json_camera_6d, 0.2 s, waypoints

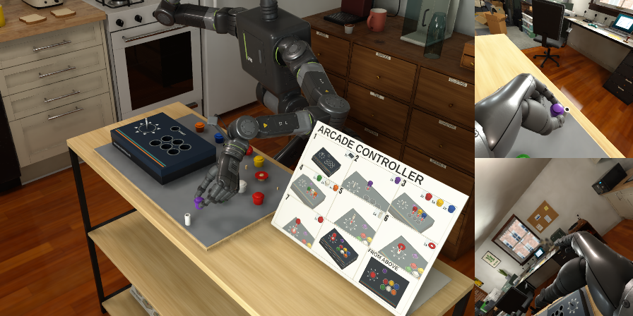R -246 -625 1802, 14 56 -82, -98 -6 -21, 96, tips 15 -12 123, 21 106 124, 4 106 125, -13 107 122, -28 104 102. L -95 108 1380, -68 71 19, -31 -51 81, 13, tips 15 -27 124, 15 -65 126, 7 -43 68, -10 -40 61, -21 -40 55. Camera 909, 0 -84 -54
{"right": {"position": [-0.246, -0.625, 1.802], "rotation": [0.162, -0.828, -0.537, -0.977, -0.058, -0.205], "gripper": 0.096, "thumb": [0.015, -0.012, 0.123], "index": [0.021, 0.106, 0.124], "middle": [0.004, 0.106, 0.125], "ring": [-0.013, 0.107, 0.122], "little": [-0.028, 0.104, 0.102]}, "left": {"position": [-0.095, 0.108, 1.380], "rotation": [-0.671, -0.485, -0.561, -0.305, -0.509, 0.805], "gripper": 0.013, "thumb": [0.015, -0.027, 0.124], "index": [0.015, -0.065, 0.126], "middle": [0.007, -0.043, 0.068], "ring": [-0.010, -0.040, 0.061], "little": [-0.021, -0.040, 0.055]}}

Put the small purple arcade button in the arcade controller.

{"right": {"position": [-0.246, -0.625, 1.802], "rotation": [0.162, -0.828, -0.537, -0.977, -0.058, -0.205], "gripper": 0.096, "thumb": [0.015, -0.012, 0.123], "index": [0.021, 0.106, 0.124], "middle": [0.004, 0.106, 0.125], "ring": [-0.013, 0.107, 0.122], "little": [-0.028, 0.104, 0.102]}, "left": {"position": [-0.109, 0.071, 1.420], "rotation": [-0.682, -0.503, -0.531, -0.255, -0.517, 0.817], "gripper": 0.000, "thumb": [0.015, -0.036, 0.122], "index": [0.016, -0.056, 0.124], "middle": [0.007, -0.043, 0.065], "ring": [-0.010, -0.041, 0.058], "little": [-0.021, -0.040, 0.053]}}
